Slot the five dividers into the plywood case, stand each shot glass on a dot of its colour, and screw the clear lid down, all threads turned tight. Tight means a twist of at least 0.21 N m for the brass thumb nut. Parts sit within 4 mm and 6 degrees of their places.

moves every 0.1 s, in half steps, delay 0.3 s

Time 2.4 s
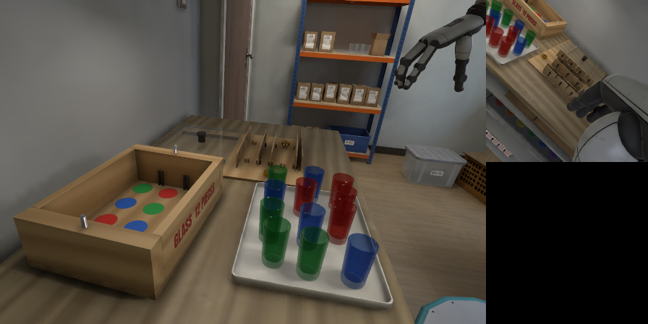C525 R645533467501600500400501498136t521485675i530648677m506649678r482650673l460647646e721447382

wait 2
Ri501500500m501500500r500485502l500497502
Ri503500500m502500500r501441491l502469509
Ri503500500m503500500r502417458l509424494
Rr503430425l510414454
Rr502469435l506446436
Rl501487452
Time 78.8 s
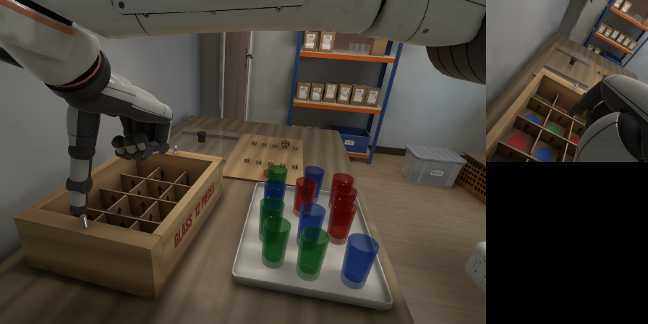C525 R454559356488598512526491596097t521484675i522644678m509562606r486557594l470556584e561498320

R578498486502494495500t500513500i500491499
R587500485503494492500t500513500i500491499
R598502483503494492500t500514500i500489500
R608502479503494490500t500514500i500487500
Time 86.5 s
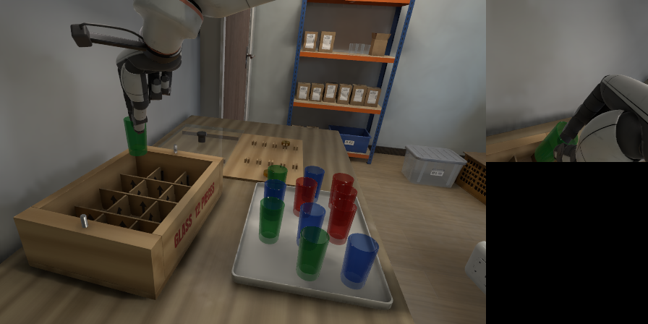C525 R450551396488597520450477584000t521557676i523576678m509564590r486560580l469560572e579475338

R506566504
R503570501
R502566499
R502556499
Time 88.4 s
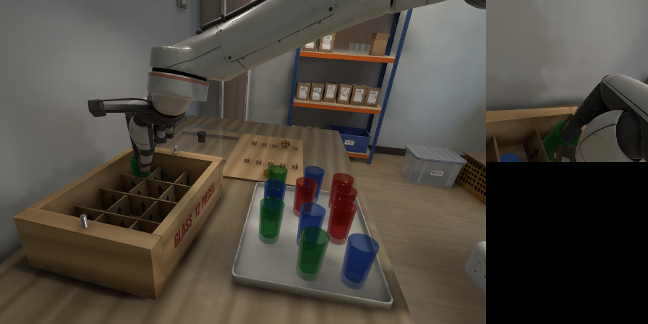C525 R451575396487597519450477584000t521555676i523578678m509564590r486560580l469560572e574480339

Rm500501506r501496505l501497507
R500494500t500499500m500499507r500498508l501498505
R500474500m500495508l501498507
R506450498m500497507r500500503l501499506
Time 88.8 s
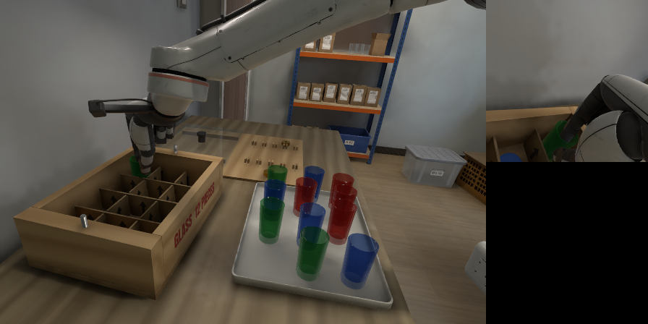C525 R451575396487597519450477584000t521552676i523581678m509564590r486560580l469559573e574480339

R522432491497500499500m499500507r500500503l501498504
R541434484497500497500t500499501i500501500r500500503l501500502
R565456474494502496500m500501503r500500503l501500502
R586484466491504495500t500499500r500500503
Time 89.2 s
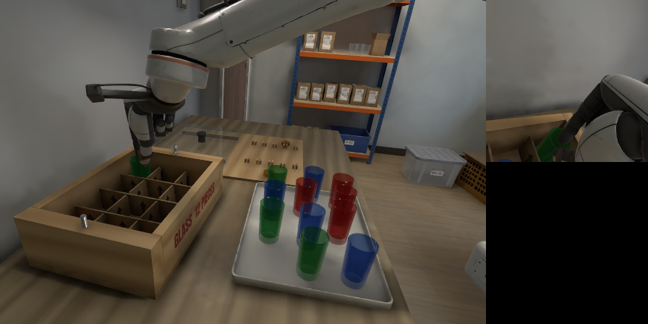C525 R451568396487597519450477584000t521551676i522582678m509560601r486557588l469556582e576478338

R593498463491502495500r500500503l500500501
R595500462493502492500
R592500461491502493500
R594500461491502493500
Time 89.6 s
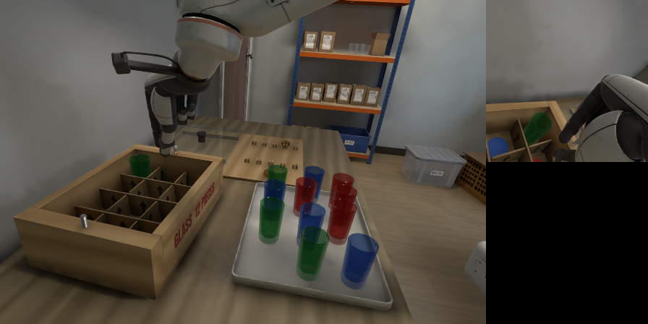C525 R464560391488598516451481585001t521550677i523583678m509562605r486557592l470556585e587467336

R597500462490504491500
R597502462490504491500
R595500462491502493500
R595500462491502493500
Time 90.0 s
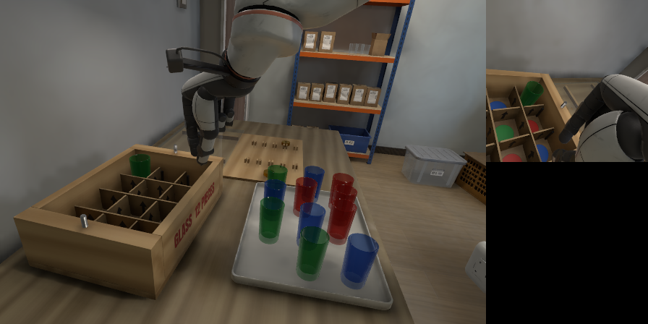C525 R484560382492599510452487587001t521550676i523583678m509562605r486557594l470556585e602457332

R593506463490502491500
R584514467492502490500
R558528477495502493500
R530538488496502495500
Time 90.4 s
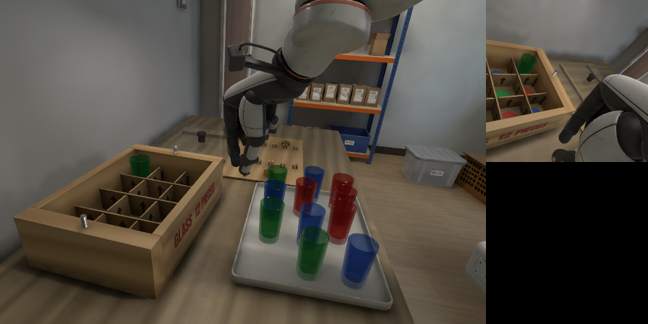C525 R505560374495600504453494588001t521550676i523583678m509562605r486557594l470556585e618450329

R511528496
hold
hold
hold
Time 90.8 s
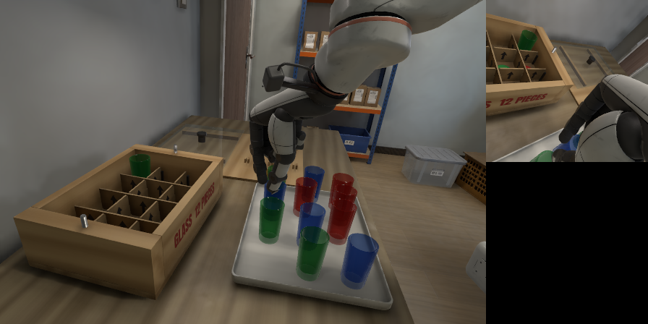C525 R518567368499600500455499589001t521550676i523583678m509562605r486557594l470556585e626449327

R500500500
hold
R500510500
R503528501
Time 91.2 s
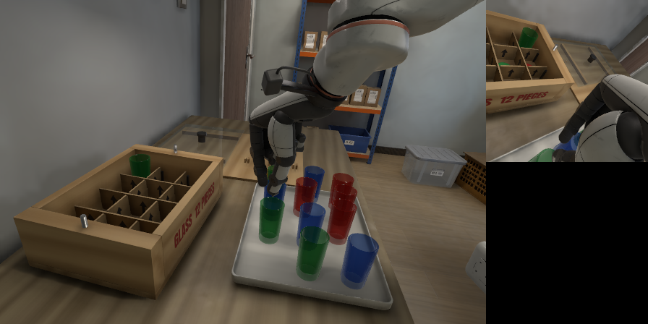C525 R518567368500600500455500589001t521550676i523583678m509562605r486557594l470556585e625449327

R503540501
R501538502
R502528499
R502512499
